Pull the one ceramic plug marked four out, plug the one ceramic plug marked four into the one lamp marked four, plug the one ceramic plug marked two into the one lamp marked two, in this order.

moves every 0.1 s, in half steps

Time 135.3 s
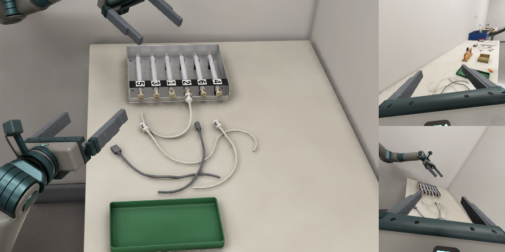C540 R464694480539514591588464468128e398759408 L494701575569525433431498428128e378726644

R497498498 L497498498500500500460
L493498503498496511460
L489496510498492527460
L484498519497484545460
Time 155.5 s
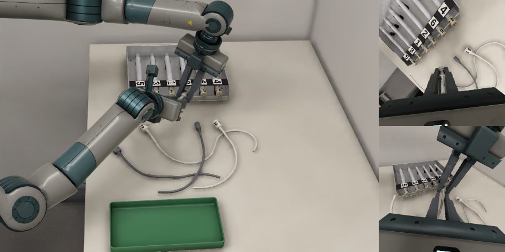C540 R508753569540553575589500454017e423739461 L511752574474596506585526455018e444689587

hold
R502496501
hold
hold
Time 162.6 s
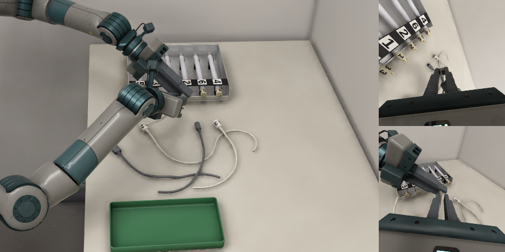C540 R509748566540553575588500453014e424738459 L514752573575557468551418473018e391720641

R525458412496514502500 L502500501501496503500
R545478394495518504500e513496452 L512508507503490511500
R558496388492522505500 L523514512505484519500
R565506385492524505500 L534522518507478527500
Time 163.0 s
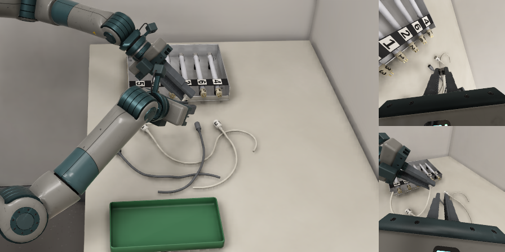C540 R516745551546556569583501444014e426737451 L516753575573562473557422475018e394720639

R567510384492524505500 L538526523506474532500
R566510383492524505500 L541528525507472535500
R561510390495522504500 L541528525508470537500
R553508404495520504500 L541528525508470537500
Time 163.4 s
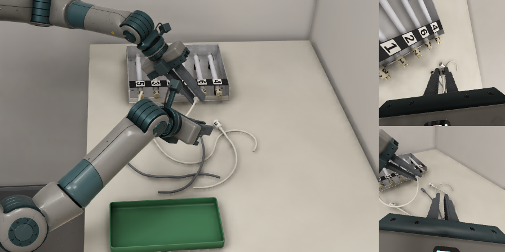C540 R526747533552560561575500434014e428736444 L523759579563576485574435482018e405719631

R540506426496516502500 L541526525509470536500
R524502456 L541528525509470536500
L540528526511470537500
L541526525511470537500
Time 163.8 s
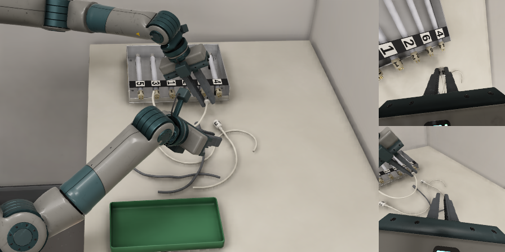C540 R530747526555561557572500430014e429735440 L529763583550587496586450491018e418716620

L541526525509470536500
L539526524509470536500
L536524526508472533500
L528518531509476528500
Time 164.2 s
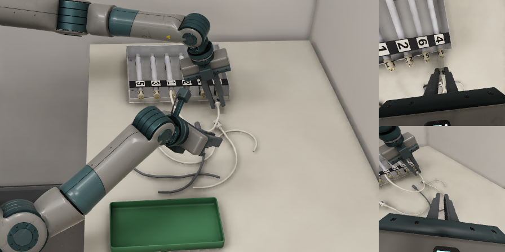C540 R531747526555561557572500430014e429735440 L537768587529595507595471506018e432709603

L517512534507482520500
L506504532
L500500523
L496498514
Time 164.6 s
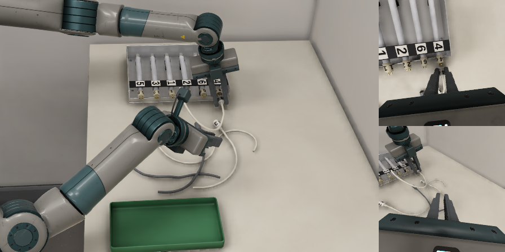C540 R531747526555561557572500430014e429735440 L539770592522597511597477511018e439703594

hold
hold
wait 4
L495496497
hold
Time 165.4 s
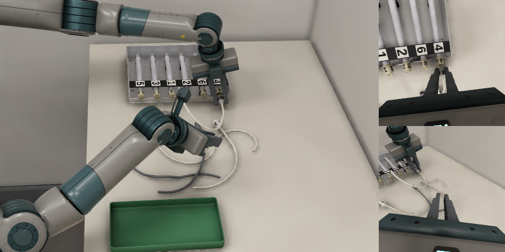C540 R531747526555561557572500430014e429735440 L539770593522597511597477511018e439703594

hold
hold
L495494501
L493494503501500498500
L494494506
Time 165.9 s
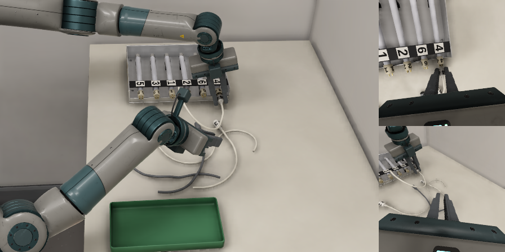C540 R531747526555561557572500430014e429735440 L538770593522597511597477511018e438703595

L495496509
L497496510
L496496511
L493494515
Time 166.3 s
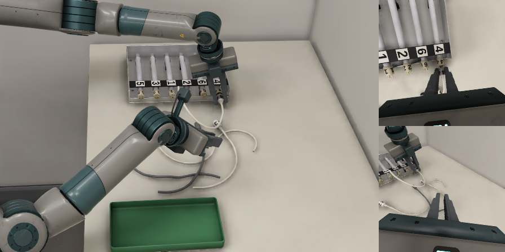C540 R531747526555561557572500430014e429735440 L538770594522597511597477510018e438703595

L493494519504498500500
L493494524
R496496500 L493494524507498500500
L493494524
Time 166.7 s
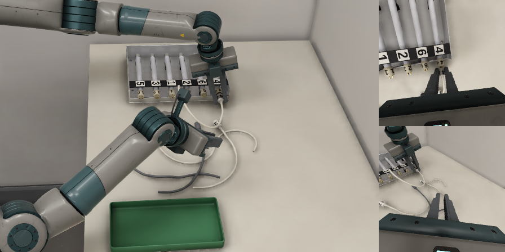C540 R531747525555561557572500430014e428735440 L538770594522597511597477510018e438703595

L492494525
R496498502
hold
L492494521
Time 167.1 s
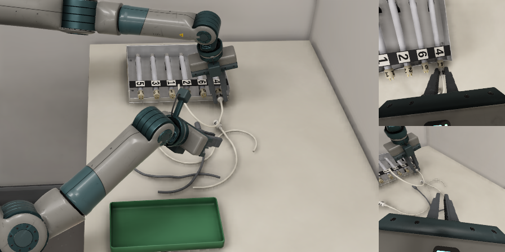C540 R531747526555561557572500430014e428735440 L538770596522597512597477510018e438703596

hold
L493494515
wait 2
L494494506500498500500
L494494499
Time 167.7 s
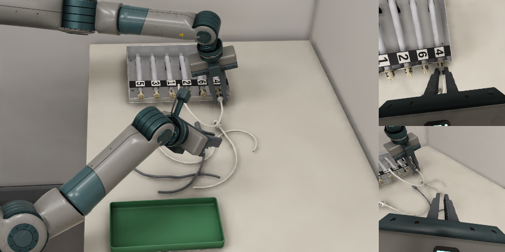C540 R531748525555561557572500430014e428735440 L538770596522597512597477510018e438703596

L496494495498500499500
L495494492
hold
R497496498 L494494494500500500500
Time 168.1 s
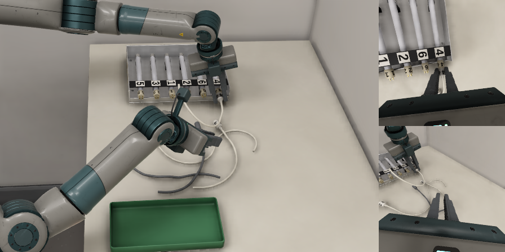C540 R531748526555561557572500430014e429735440 L538770596522597512597476510018e437703596

R498496496 L496494491
hold
hold
hold
L495496497500500500500
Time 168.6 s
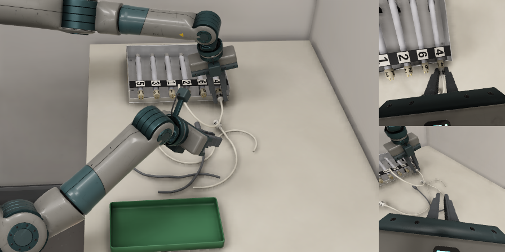C540 R530747526555561557572500430014e428735440 L538770596522597512597477510018e438703596

hold
L496496500
hold
L497496498500500500500
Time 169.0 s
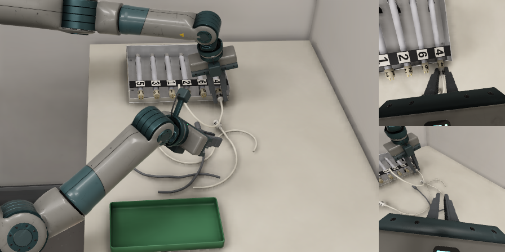C540 R531747525555561557572500430014e428735440 L538770596522597512597477510018e438703596

hold
R498498499
hold
L497496498500500500512
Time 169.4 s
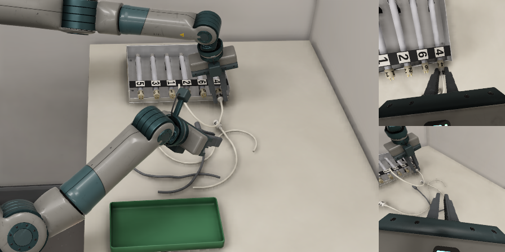C540 R531747526555561557572500430014e429735440 L538770596522597512597477510018e438703595

hold
hold
hold
L489468491498500499508
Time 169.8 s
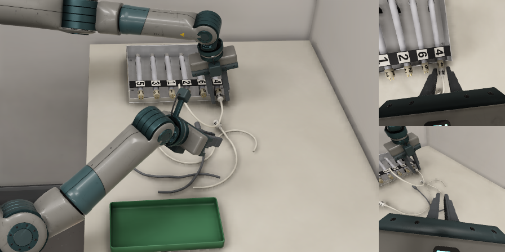C540 R531747526555561557572500430014e429735440 L538770596522597512597477510038e438703595

L478440487498498499500
R497496498 L450420491496492502500
L419420495496484507500
L387442498497480510500
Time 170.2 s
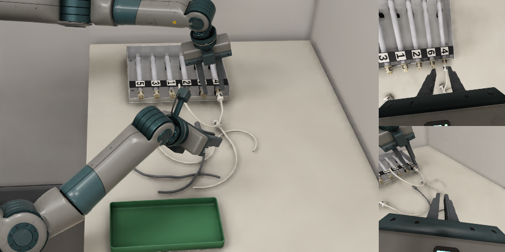C540 R531747526555561557572500430014e429735440 L531759595520597512596478516038e435702603

L365468491496480511500
L351488488497480512500
L346496484497480512500
L346498477496480514500e437528567
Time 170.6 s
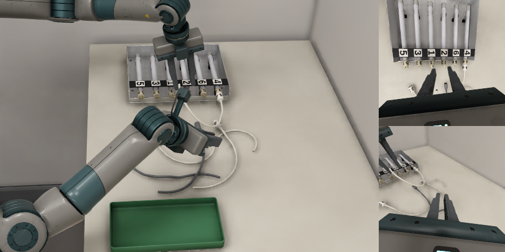C540 R531747526555561557572500430014e429735440 L508756593514598512595483526038e424708618

L351502464495478513500e448518555
L371510434494474517500e474506528
L397518403494472517500e503504495
L428522380493470519500e529512459
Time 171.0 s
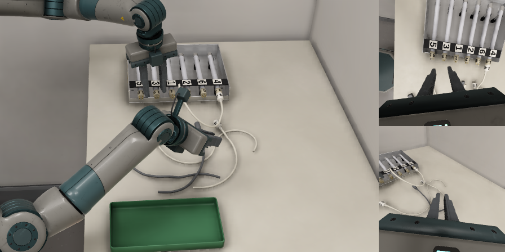C540 R530747526555561557572500430014e429735440 L489758583506599511591491539038e418710625

L452526373494472517500e542512441
L470532391493476515500e540506445
L481532423496482511500e530504457
L487526455
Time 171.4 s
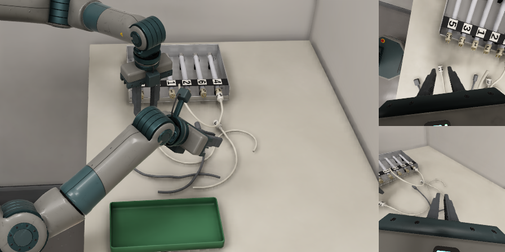C540 R531747525555561557572500430014e429735440 L485762568497600508586498550038e423711617

L492514479498494503500
L496504491
hold
hold
hold
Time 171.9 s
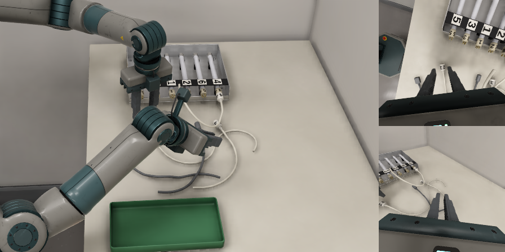C540 R531747526555561557572500430014e429735440 L484765565496600507585500552038e424712616

hold
hold
L498498499
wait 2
R505518515500500500540 L500520500500500500490
R513540533500500500540 L502540501
R523566556500498500540 L501554503
R529580569500498500540 L499554502
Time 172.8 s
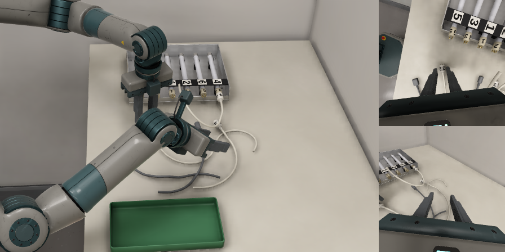C540 R533753530555561557572500431054e429735444 L484770566495600507585500552028e423714615

R531588577500498500540 L497542501
R532590575500498500533 L497532498
R529580564 L498518499
R525566548
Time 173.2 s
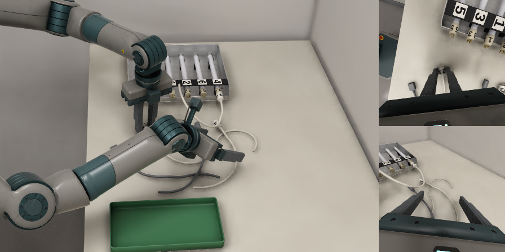C540 R538767542553562558573501432116e430730457 L484776566495600507585500552028e422716615

R519548530
R512532519
R507516509
hold
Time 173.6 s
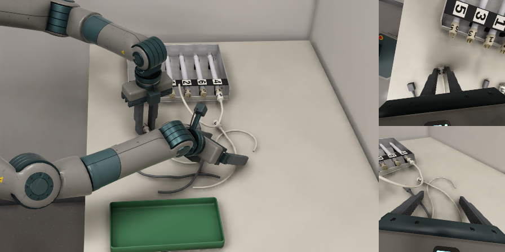C540 R541774547553562558573501432116e431725465 L484776566496600507585500552028e422716615

hold
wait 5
R495496497
hold
hold
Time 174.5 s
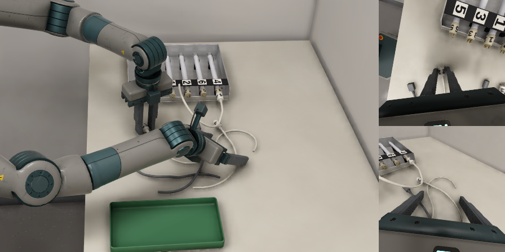C540 R541774547554562558573500432116e431725465 L484776566496600507585500552028e422716615

hold
L497498498500500500472
hold
hold
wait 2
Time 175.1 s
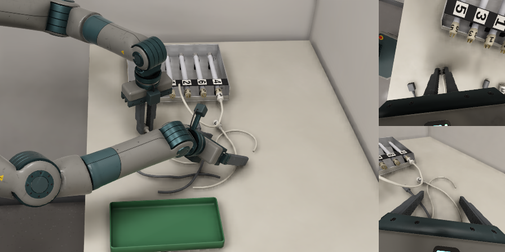C540 R541774547554562558573500432116e431725465 L484776566495600507585500552018e422717615

hold
L503490514500506500500
L507484532500512500500
L514482558500520500500
L521486578501526498500
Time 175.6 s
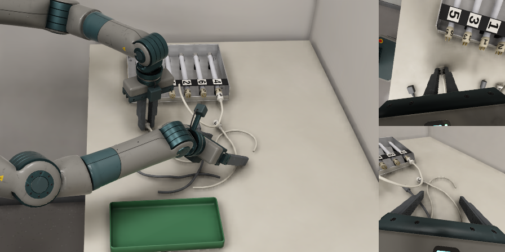C540 R541774547554562558573500432116e431725465 L485775570496600507588500548018e421715617

L534488588501532498500
L546486586501536498500
L564480569501538498500
L579474547501538498500
